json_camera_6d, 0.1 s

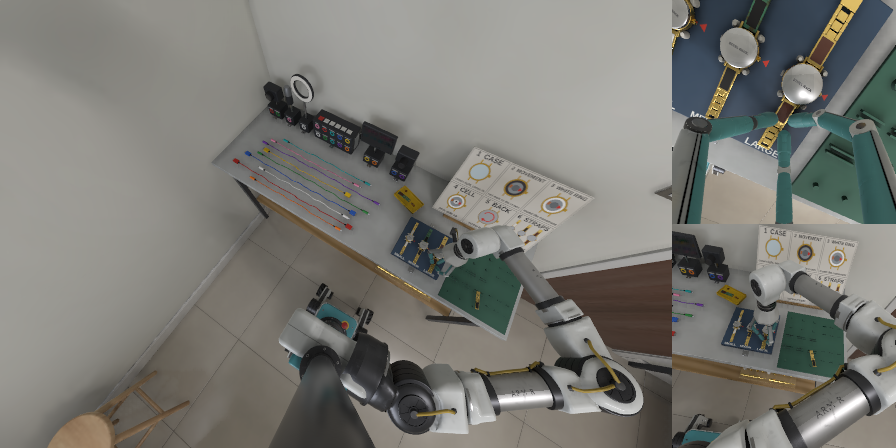R 411 165 920, 0 38 93, 84 51 -20, 13, tips 0 -14 199, 10 6 198, -10 6 198. Base. Camera 951, -1 -36 -93
{"arm": {"position": [0.411, 0.165, 0.920], "rotation": [0.544, -0.776, 0.318, 0.839, 0.505, -0.202], "gripper": 0.013, "thumb": [0.000, -0.014, 0.199], "index": [0.010, 0.006, 0.198], "middle": [-0.010, 0.006, 0.198]}, "base": [0.000, 0.000, 0.000]}

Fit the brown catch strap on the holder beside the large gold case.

{"arm": {"position": [0.411, 0.165, 0.920], "rotation": [0.544, -0.776, 0.318, 0.839, 0.505, -0.202], "gripper": 0.026, "thumb": [0.000, -0.019, 0.200], "index": [0.017, 0.010, 0.200], "middle": [-0.016, 0.009, 0.199]}, "base": [0.000, 0.000, 0.000]}
